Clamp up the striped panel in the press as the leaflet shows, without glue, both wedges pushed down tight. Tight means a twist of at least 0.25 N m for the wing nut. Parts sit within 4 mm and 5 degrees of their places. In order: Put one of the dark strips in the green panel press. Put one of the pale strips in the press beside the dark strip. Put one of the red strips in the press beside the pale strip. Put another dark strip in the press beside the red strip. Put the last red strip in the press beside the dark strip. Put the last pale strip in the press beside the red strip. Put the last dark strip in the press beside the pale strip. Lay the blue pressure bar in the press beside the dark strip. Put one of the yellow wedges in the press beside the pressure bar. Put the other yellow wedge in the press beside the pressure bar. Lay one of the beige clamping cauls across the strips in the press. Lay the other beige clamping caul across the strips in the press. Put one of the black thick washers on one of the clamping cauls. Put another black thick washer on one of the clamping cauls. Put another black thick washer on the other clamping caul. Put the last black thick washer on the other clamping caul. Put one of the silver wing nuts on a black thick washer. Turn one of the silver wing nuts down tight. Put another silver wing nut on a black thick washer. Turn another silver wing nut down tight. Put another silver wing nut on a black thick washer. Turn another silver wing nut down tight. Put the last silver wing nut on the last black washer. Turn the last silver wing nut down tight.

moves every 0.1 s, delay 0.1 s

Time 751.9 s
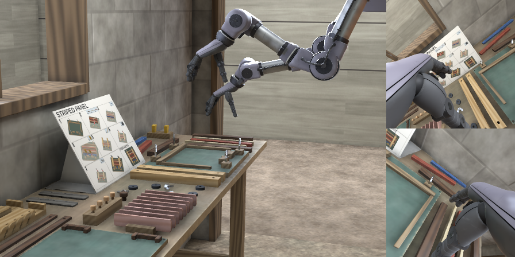C512 R533608858500600500405500531096t515488623i526605624m505606625r484606622l460602603e630538828 L515558750500600500595500469096t515512623i526395624m505394625r484394622l460398603e609545730

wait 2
Lr501511501l500502501
Lr504542494l505524507
Lr505563467l511553495
Lr504552447l512561467
Lr501525456l508540453
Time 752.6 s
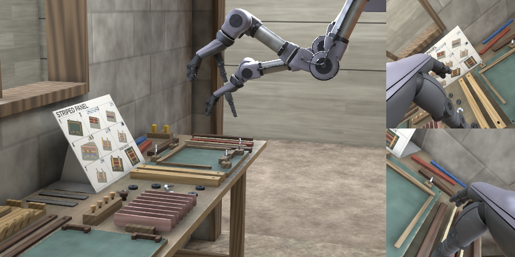C512 R533607858500600500405500531096t515488623i526605624m505606625r484606622l460602603e630538828 L515558750500600500595500469096t515512623i526395624m505394625r488435615l466423610e609545730

Lr500505478l502512464
Lr500501493l499499484
Lr500500495l500499494
R504495507 Lt500497501i500503501m500504500r500499496
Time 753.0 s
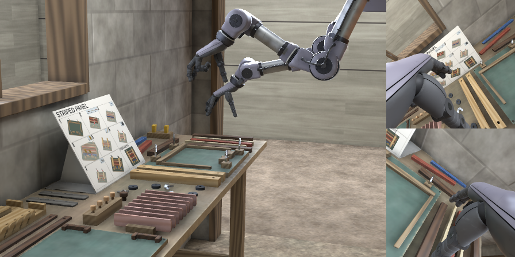C512 R533608858500600500405500531096t515488623i526605624m505606625r484606622l460602603e630538828 L515558750500600500595500469096t515512623i526395624m505394625r489461570l473462563e609545730

R511488518 Lt500493501i499507501m500507500
R518481529 Lt500490501i499510501m500510500
R522476536 Lt500489501i499511500m500511500
R525471540 Lt500489500i499510500m500511500
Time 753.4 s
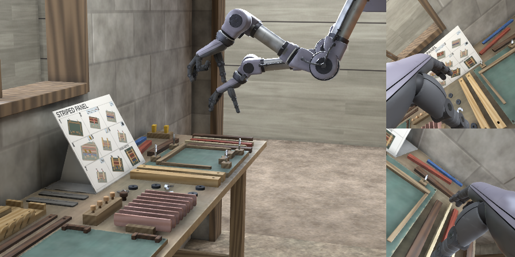C512 R537603865500600500405500531096t515488623i526605624m505606625r484606622l460602603e635540830 L515558750500600500595500469089t515506624i525402626m505400625r489460566l473462560e609545730

R527469539 Lt500489500i499510500m500511500
R530465536 Lt500489500i499510500m500511500
R532463531 Lt500489500i499510500m500511500
R533461526 Lt500489500i499510500m500511500
